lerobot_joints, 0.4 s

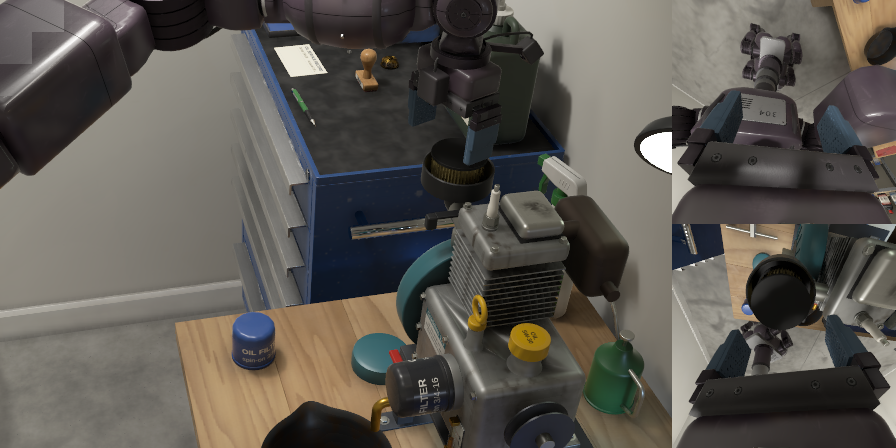R joints 105 28 107 66 75 94 132, 569 -626 1273, 0 -1 -100, -41 -91 1, 94. L joints 123 36 -56 105 -50 101 -74, 312 -61 1451, 0 0 -100, 0 -100 0, 94. Torso joints 297. Camera -422 -995 1907, 71 37 -60, 50 -87 5
{"right_j1.pos": 105.4, "right_j2.pos": 28.0, "right_j3.pos": 106.9, "right_j4.pos": 66.0, "right_j5.pos": 74.8, "right_j6.pos": 94.3, "right_j7.pos": 131.8, "right_grip.pos": 100, "left_j1.pos": 122.8, "left_j2.pos": 36.5, "left_j3.pos": -56.2, "left_j4.pos": 105.3, "left_j5.pos": -49.7, "left_j6.pos": 101.5, "left_j7.pos": -73.9, "left_grip.pos": 100, "t1.pos": 297.2}

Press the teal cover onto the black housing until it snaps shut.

{"right_j1.pos": 108.2, "right_j2.pos": 23.2, "right_j3.pos": 108.0, "right_j4.pos": 71.5, "right_j5.pos": 73.3, "right_j6.pos": 93.2, "right_j7.pos": 131.9, "right_grip.pos": 100, "left_j1.pos": 123.3, "left_j2.pos": 36.7, "left_j3.pos": -56.3, "left_j4.pos": 105.2, "left_j5.pos": -49.4, "left_j6.pos": 101.5, "left_j7.pos": -74.1, "left_grip.pos": 100, "t1.pos": 295.1}
